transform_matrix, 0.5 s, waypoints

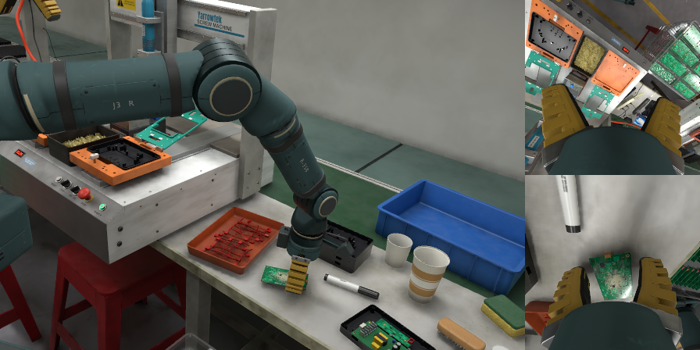R 430 -616 23, 0 7 -100, -100 -4 0, 64. L 550 71 462, 0 0 -100, 0 100 0, 87. Camera -369 -688 649, 88 18 -44, 25 -97 9
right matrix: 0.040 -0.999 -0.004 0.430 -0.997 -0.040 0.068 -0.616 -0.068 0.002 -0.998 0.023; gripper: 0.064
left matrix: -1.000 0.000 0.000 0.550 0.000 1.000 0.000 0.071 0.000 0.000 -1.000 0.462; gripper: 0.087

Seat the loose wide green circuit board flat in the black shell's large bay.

right matrix: 0.048 -0.999 -0.005 0.430 -0.997 -0.048 0.068 -0.616 -0.068 0.001 -0.998 0.018; gripper: 0.041
